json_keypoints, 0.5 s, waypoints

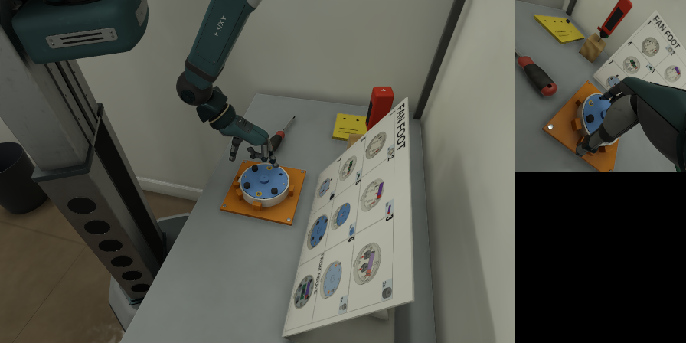R 333 -122 72, 0 0 -100, 89 -46 0, 69, tips 15 -12 123, 15 102 125, 6 43 74. Base. Camera 248 -704 632, 11 69 -71, 98 -21 -5
{"arm": {"points": [332.2, -121.9, 191.6, 293.1, -101.2, 71.4, 372.5, -142.2, 71.7], "thumb": [15.0, -12.0, 122.9], "index": [15.1, 101.6, 125.0], "middle": [6.2, 43.2, 74.3]}, "base": [0.0, 0.0, 0.000]}

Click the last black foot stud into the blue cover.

{"arm": {"points": [353.2, -116.1, 211.5, 323.3, -102.1, 91.4, 384.1, -129.9, 91.6], "thumb": [15.1, 5.8, 119.9], "index": [15.2, 90.1, 125.1], "middle": [6.3, 43.2, 74.5]}}
